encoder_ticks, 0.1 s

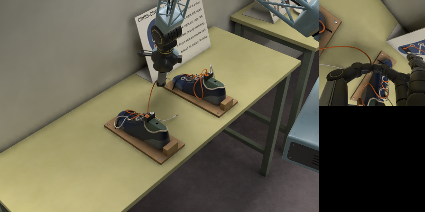R joints -5 56 -20 103 16 9 49, 759 -191 124, 21 -26 -94, 32 -89 32, 0, tips 0 -12 158, 30 102 172, 0 7 161, -30 112 167. Torso joints 693. Base. Camera 60 969 1087, 41 -66 -63, -86 -52 -2
1990,2689,1816,3217,2233,2150,2605,0,0,-12,158,30,102,172,0,7,161,-30,112,167,693,0,0,2048

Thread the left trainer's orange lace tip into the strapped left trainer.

1887,2722,1735,3203,2227,2186,2786,0,0,2,149,30,101,173,0,-17,143,-30,109,170,693,0,0,2048
